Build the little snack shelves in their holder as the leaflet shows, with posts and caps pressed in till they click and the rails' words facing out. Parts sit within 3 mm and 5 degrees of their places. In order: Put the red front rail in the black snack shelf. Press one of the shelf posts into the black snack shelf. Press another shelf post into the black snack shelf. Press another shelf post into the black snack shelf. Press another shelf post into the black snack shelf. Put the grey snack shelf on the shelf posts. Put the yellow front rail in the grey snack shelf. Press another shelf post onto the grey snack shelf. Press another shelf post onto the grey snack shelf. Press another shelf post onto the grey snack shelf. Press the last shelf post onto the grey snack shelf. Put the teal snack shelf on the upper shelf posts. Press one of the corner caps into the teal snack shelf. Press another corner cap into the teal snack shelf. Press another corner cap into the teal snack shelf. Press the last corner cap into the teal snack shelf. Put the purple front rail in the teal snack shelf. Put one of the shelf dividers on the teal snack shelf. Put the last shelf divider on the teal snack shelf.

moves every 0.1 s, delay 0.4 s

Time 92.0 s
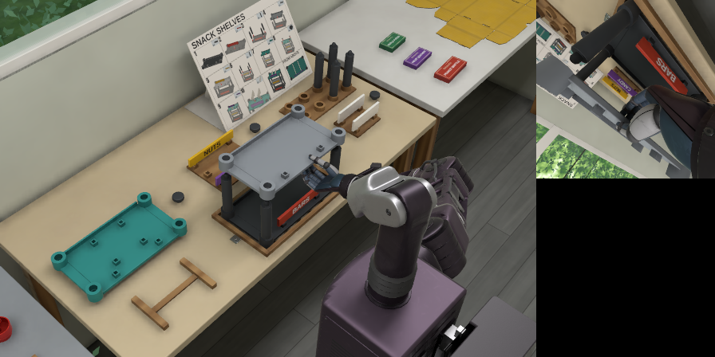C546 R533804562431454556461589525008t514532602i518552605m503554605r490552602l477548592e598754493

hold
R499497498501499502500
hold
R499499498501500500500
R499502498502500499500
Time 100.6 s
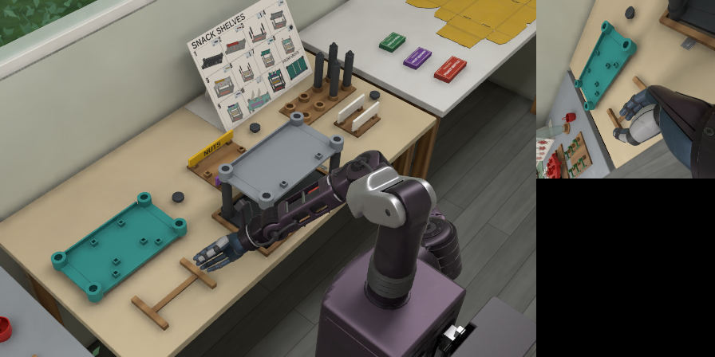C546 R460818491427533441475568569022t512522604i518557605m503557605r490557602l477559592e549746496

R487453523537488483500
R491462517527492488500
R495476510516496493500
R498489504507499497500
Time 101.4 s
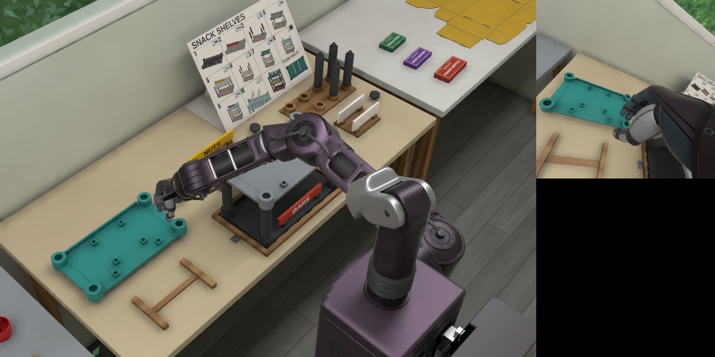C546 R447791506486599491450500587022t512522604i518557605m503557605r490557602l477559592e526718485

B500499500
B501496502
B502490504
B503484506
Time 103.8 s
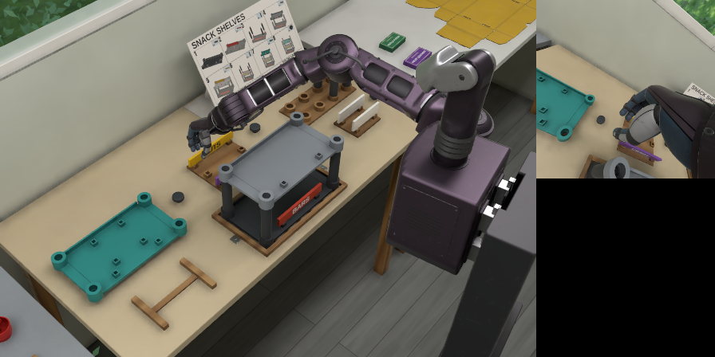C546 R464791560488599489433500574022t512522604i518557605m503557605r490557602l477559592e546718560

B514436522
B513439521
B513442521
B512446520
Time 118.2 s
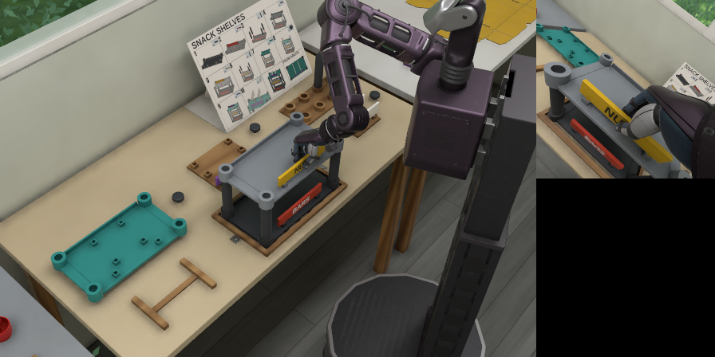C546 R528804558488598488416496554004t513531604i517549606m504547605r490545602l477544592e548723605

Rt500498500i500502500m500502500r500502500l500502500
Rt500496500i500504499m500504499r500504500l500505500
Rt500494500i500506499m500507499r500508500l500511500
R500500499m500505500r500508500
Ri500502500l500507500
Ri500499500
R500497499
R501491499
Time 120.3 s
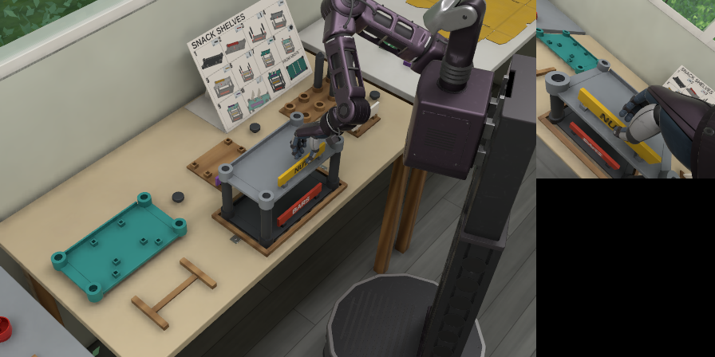C546 R528798558488598488416496553021t513523605i518557606m504555605r490554602l477556592e550719606

Rr500500486l500498479
Rm500503499r500501496
Rr500501497
Rl500500498
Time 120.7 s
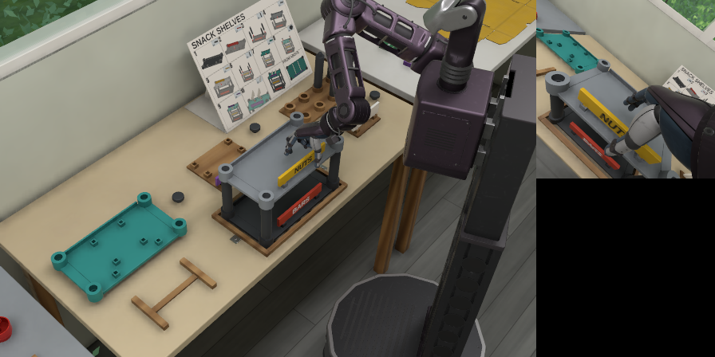C546 R528798558488598488416496553081t513493604i520586605m505587606r492532561l483532561e550719606

hold
hold
R500496499t500505501i500497501m500496500l500501499e503494499
R500493499500499500500t500517502i500488501m500488500e506488499
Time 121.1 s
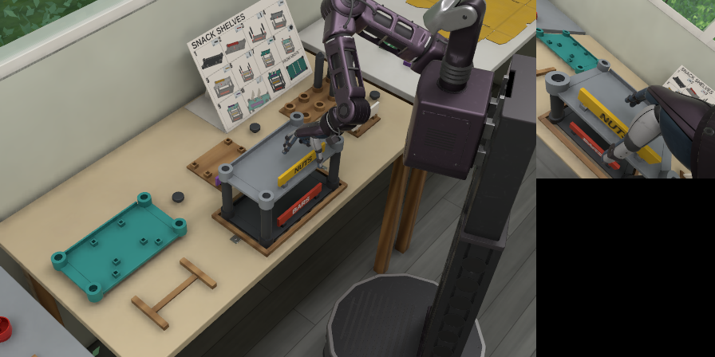C546 R528798558488598488416496553081t513490603i520589604m505590605r492534556l482532552e550719606

R501490500500497500500m500488500e509484500
R501490501500495500500t500513500i500490499m500488500e511483503
R501492502500495500500t500510500i500491500m500488500e510485503
R501495501500496500500t500506500i500490500m500489500e508488502
R501497500t500508500i500498500m500499500e504493500
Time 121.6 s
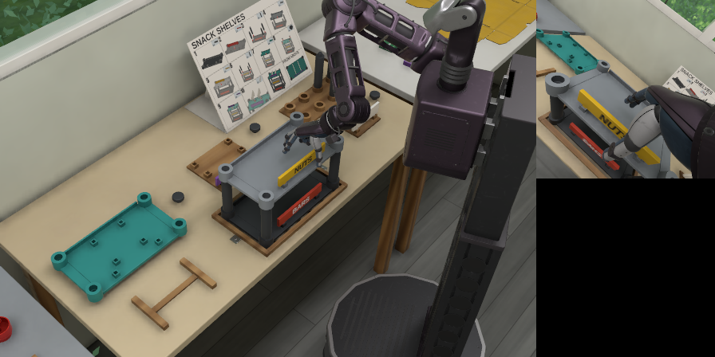C546 R528796558488598487415496553069t513499605i520580606m505582605r492534555l482533550e552715606

Rt500511499i500498500m500500499r500500498l500500498e502497500
Rt500500499i500499500m500499500r500499500l501500500
Rt500502500i500495500m500494500l500500499
Rt500495501i500497500m500497501r500500501l500500501
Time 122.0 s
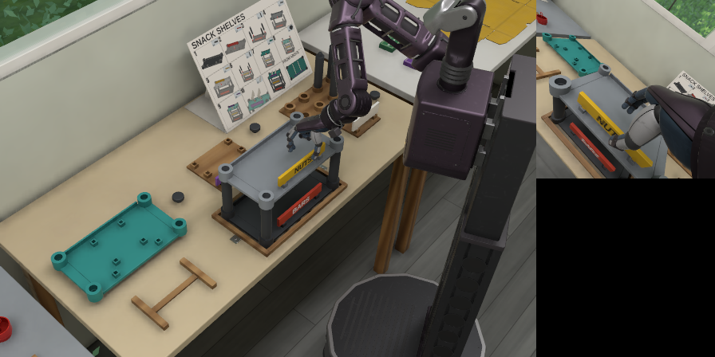C546 R528794558489598487412496548045t513511605i520569606m505568605r492534555l482533550e555711607

R499500500499501500500t500497500
R496498504497505500500
R489496512492515501500
R482492522487526501500e505502521
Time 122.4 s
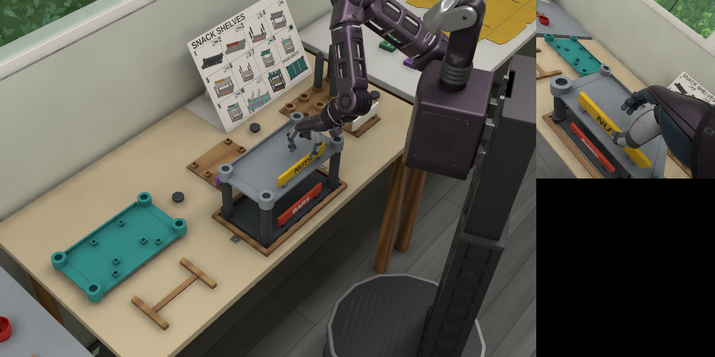C546 R528793558489598487412496547038t513516604i520566606m505566605r492533555l482533549e555710607

R475490534481538501500e508503529
R470488546476550501500e512505538
R469489560472560502500e516510545
R472490574468570502500e522514551
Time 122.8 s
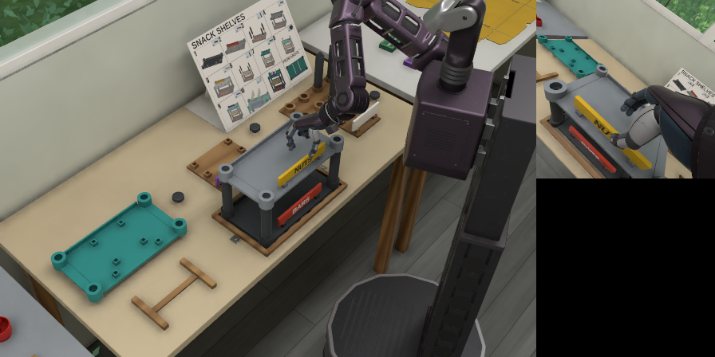C546 R525792561486597481419500558041t513513604i520566606m505566606r492534555l482533550e556711612

R478493587466578503500e528518555
R489497596465584502500e534521555
R502504603464590500500e540524554
R516510606464594498500
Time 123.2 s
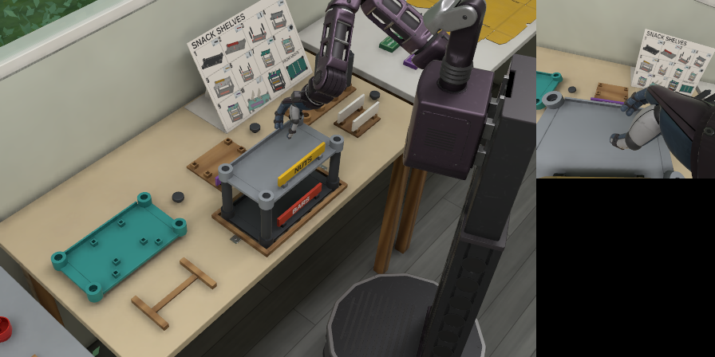C546 R513788581465587466475526593041t513513604i520566606m505566606r492534555l482533550e563715629

R530515602465594496500
R542520595466594494500
R551522585467591491500
R556522575467586489500
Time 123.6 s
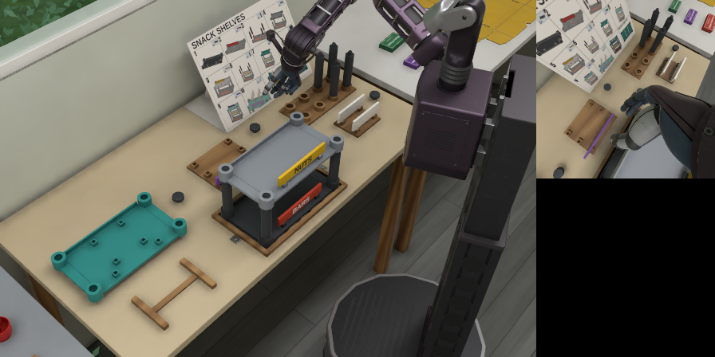C546 R509787620434574489565564541041t513513604i520566606m505566606r492534555l482533550e578724650

R558521563469578489500
R556519552471570489500
R552517542474560490500
R544513533477550492500
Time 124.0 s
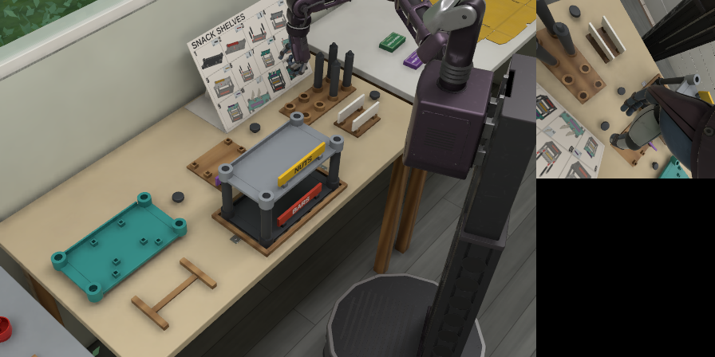C546 R526795658456585528547549426041t513513604i520566606m505566606r492534555l482533550e599737664

R536510524482538493500
R525507516487527495500
R515504508493515497500
R505501502497506499500
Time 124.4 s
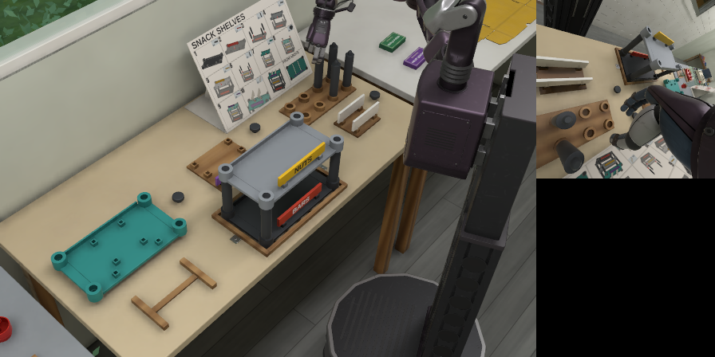C546 R549803678492599515468512406041t513513604i520566606m505566606r492534555l482533550e618747668

hold
hold
hold
hold
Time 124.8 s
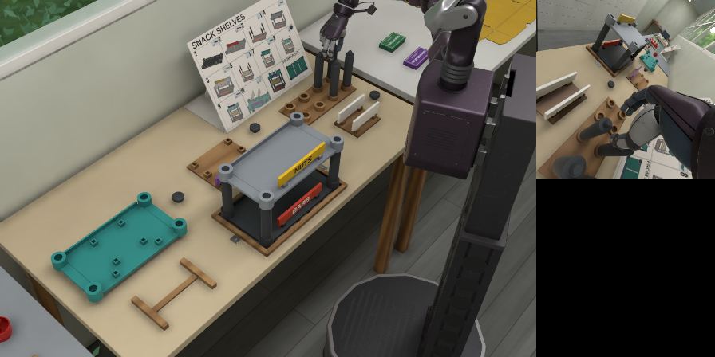C546 R558806684500600500439500421041t513513604i520566606m505566606r492534555l482533550e624750668

R503501497
R505503495
R505504494501500500500
R503503495
R501503497
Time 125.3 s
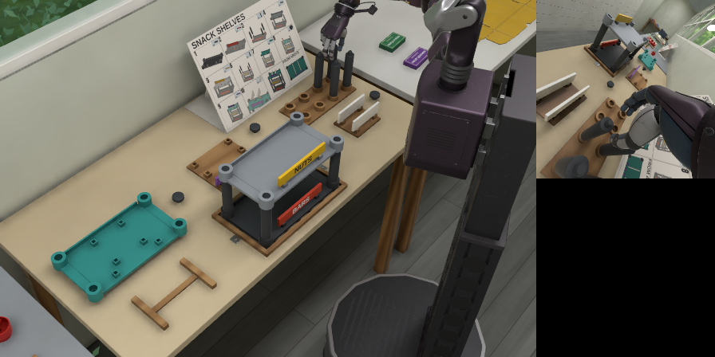C546 R558806684500600500439500421041t513513604i520566606m505566606r492534555l482533550e624750668

hold
R500501499
hold
hold
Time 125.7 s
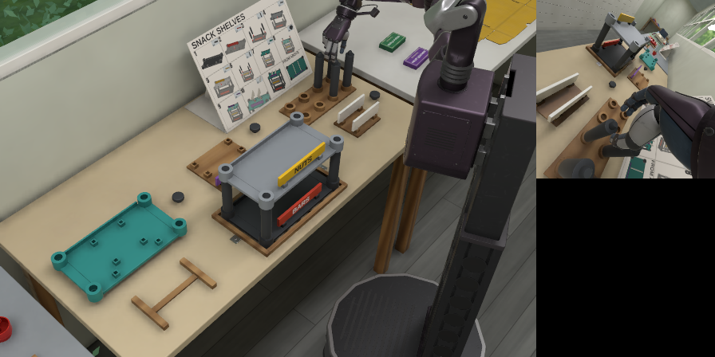C546 R560808682500600500439500421041t513513604i520566606m505566606r492534555l482533550e626751668

hold
R500506499
R500514499
R500523499
R500527499
R500526499
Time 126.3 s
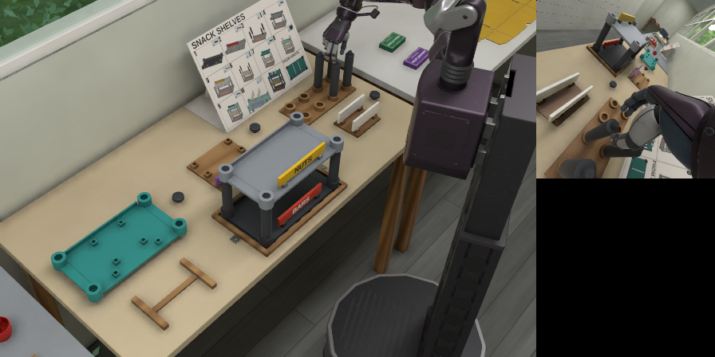C546 R560808682500600500439500421041t513513604i520566606m505566606r492534555l482533550e626751668

R500519499
R501510498
R501503499
hold
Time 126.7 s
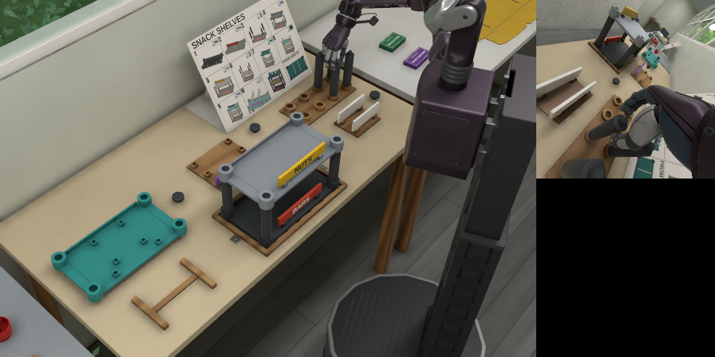C546 R560818682500600500439500421041t513513604i520566606m505566606r492534555l482533550e623753668

Rt500506501i500494500m500493500
Rt500512501i500488500m500487500
Rt500512500i500488500m500487499
Rt500511499i500494499m500493499
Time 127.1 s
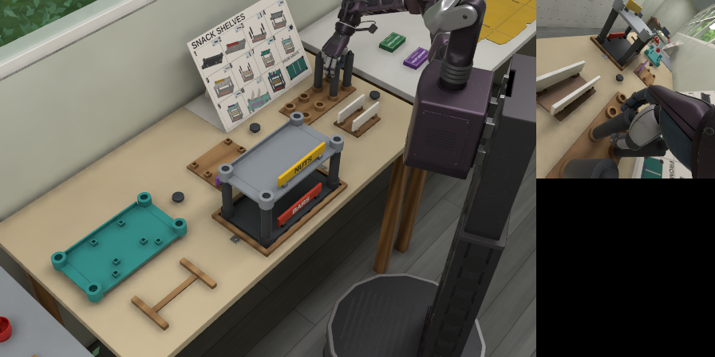C546 R560821682500600500439500421041t513513604i520566606m505566606r492534555l482533550e623753668

Rt500504499m500498499
Rt501510497i500496499m500496498r500500499l500500499
Rt501515496i499493498m500492497r500500497l501500498
Rt501517495i499492498m500491497
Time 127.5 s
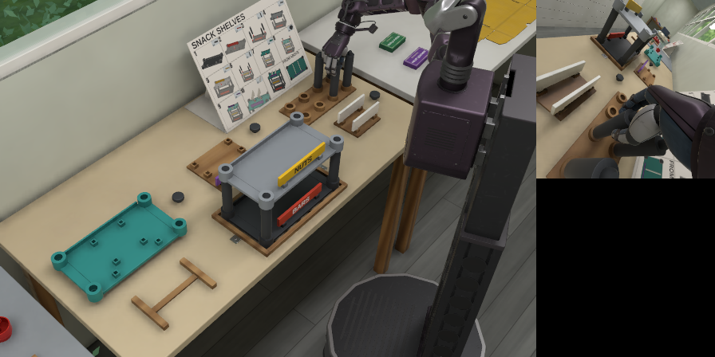C546 R560821682500600500439500421023t513520605i520556606m505556606r492534555l482533550e623753668

R500499498i499491498l501500498
R500494498r500500498l500500498
R500489499r500500498l500500498
R500485499
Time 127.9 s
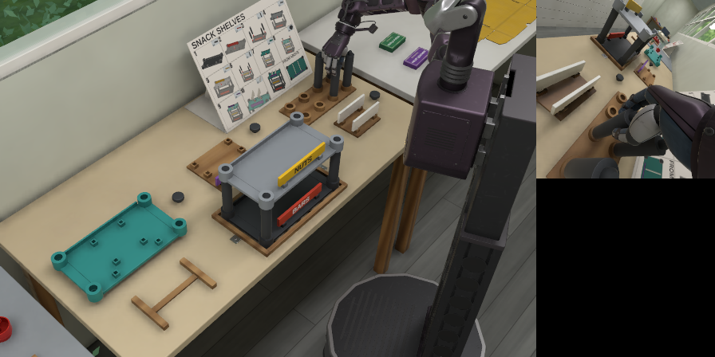C546 R560821682500600500439500421022t513522605i520556605m505556606r492534553l482533549e623753668

R500486499t502516495r500500498l500500498
R500490498
hold
Rr500501498l500501498
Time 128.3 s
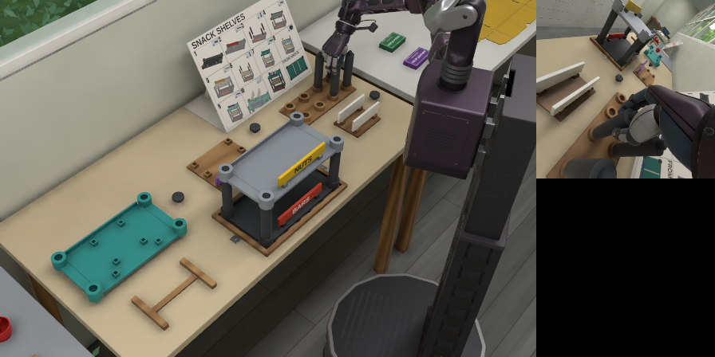C546 R560819682500600500439500421021t513522605i521555606m506556606r492534551l482533546e624753668

hold
hold
hold
Rt502516496r499501499l500501499
